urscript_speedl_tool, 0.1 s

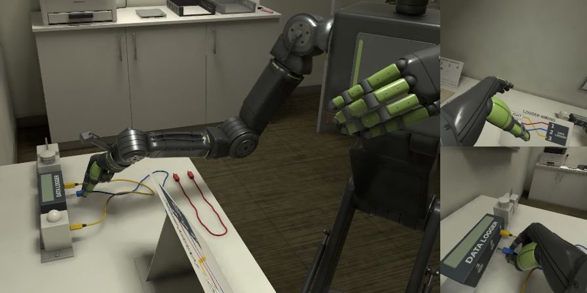R -337 670 1074, -47 86 -18, -34 0 94, 2, tips 17 34 124, 16 57 125, 6 45 63, -10 43 56, -22 42 51. L 186 226 589, -66 65 39, 62 16 77, 96, tips 15 12 123, 21 -106 124, 4 -106 125, -13 -107 122, -28 -104 102. Base. Camera 719, 1 45 89, 100 -2 0

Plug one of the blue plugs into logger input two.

speedl(in_tool([0.012, -0.007, 0.005, -0.01, -0.10, 0.05]), a=5) # right
rq_move(255) # right
set_thumb([0.000, 0.000, 0.000]) # right
set_index([0.000, 0.000, 0.000]) # right
set_middle([0.000, 0.000, 0.000]) # right
set_ring([0.000, 0.000, 0.000]) # right
set_little([0.000, 0.000, 0.000]) # right
speedl(in_tool([0.000, 0.000, 0.000, 0.00, 0.00, 0.00]), a=5) # left
rq_move(0) # left
set_thumb([0.000, 0.000, 0.000]) # left
set_index([0.000, 0.000, 0.000]) # left
set_middle([0.000, 0.000, 0.000]) # left
set_ring([0.000, 0.000, 0.000]) # left
set_little([0.000, 0.000, 0.000]) # left
set_base([0.000, 0.000, 0.00])
